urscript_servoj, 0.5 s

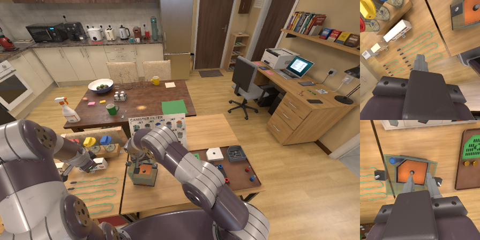R joints -44 60 0 80 -21 35 54, 464 136 956, 21 -7 -97, 9 -99 10, 35. L joints 28 12 31 107 0 13 -70, 414 380 1051, 26 14 -95, -64 -71 -28, 0. Torso joints 809. Base. Camera 24 -8 1690, 72 -10 -69, -14 -99 0
servoj([-0.7624, 1.0428, 0.0067, 1.4042, -0.3582, 0.6106, 0.9462]) # right
rq_move(161) # right
servoj([0.4911, 0.2108, 0.5326, 1.8646, -0.0073, 0.2285, -1.2293]) # left
rq_move(255) # left
set_torso([0.809])
set_base([0.000, 0.000, 0.0000])

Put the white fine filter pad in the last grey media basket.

servoj([-0.5419, 0.8687, 0.1115, 1.6508, -0.6799, 0.5164, 0.6504]) # right
rq_move(147) # right
servoj([0.4920, 0.2111, 0.5325, 1.8642, -0.0061, 0.2280, -1.2311]) # left
set_base([0.000, 0.000, 0.0001])
